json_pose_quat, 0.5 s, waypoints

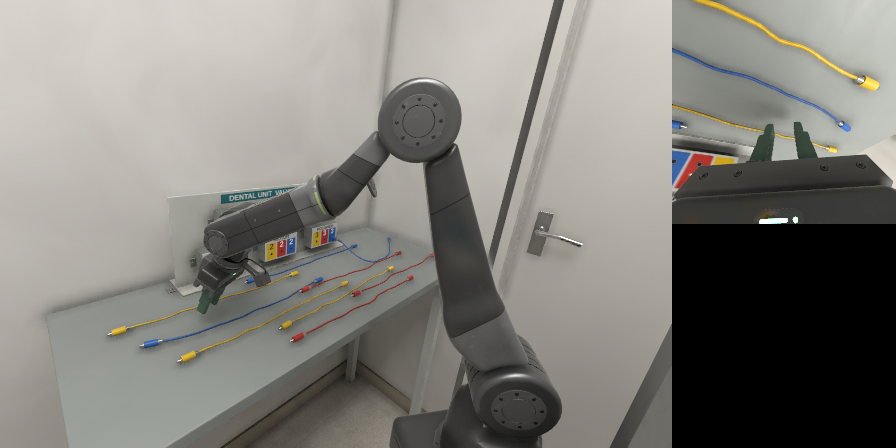R 378 506 895, 20 37 -91, -88 48 0, 27. Base. Camera -254 387 1298, 92 -23 -31, -22 -97 8
{"arm": {"position": [0.378, 0.506, 0.895], "rotation": [0.185, -0.497, 0.841, 0.110], "gripper": 0.027}, "base": [0.000, 0.000, 0.000]}

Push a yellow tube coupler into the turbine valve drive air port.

{"arm": {"position": [0.438, 0.435, 0.900], "rotation": [0.211, -0.234, 0.948, 0.050]}}
